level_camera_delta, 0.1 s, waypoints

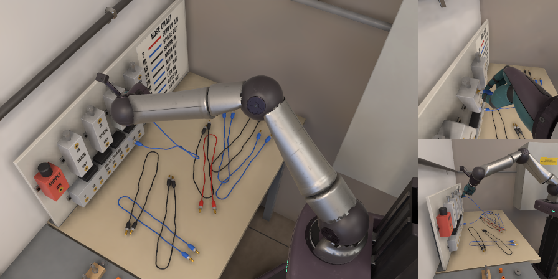R -253 969 865, -48 80 36, 60 0 80, 1, tips 15 36 124, 16 58 125, 7 45 63, -10 43 56, -22 42 51. Base. Camera 1280, 0 80 59, 100 0 0

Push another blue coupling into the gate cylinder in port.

R497500502501502501499t503518493i503482493m500500500r500501499l501499501 B501500500
